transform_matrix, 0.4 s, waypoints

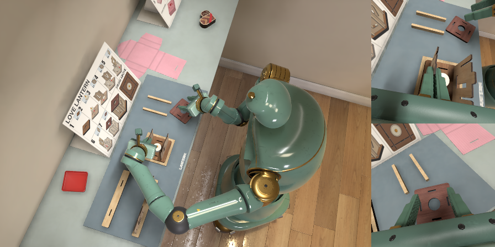R 456 -156 885, 62 -32 -72, -46 -89 0, 54. L 573 73 905, -6 -69 -72, -100 9 0, 3. Camera 356 620 2299, 5 -43 -90, -98 -21 4
right matrix: 0.634 -0.462 0.621 0.456 -0.333 -0.887 -0.319 -0.156 0.698 -0.004 -0.716 0.885; gripper: 0.054
left matrix: -0.065 -0.996 -0.060 0.573 -0.714 0.088 -0.694 0.073 0.697 -0.002 -0.717 0.905; gripper: 0.003

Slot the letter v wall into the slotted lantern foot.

right matrix: 0.633 -0.461 0.621 0.456 -0.333 -0.887 -0.319 -0.156 0.698 -0.005 -0.716 0.885
left matrix: -0.065 -0.996 -0.059 0.573 -0.720 0.088 -0.689 0.073 0.691 -0.002 -0.722 0.904; gripper: 0.028
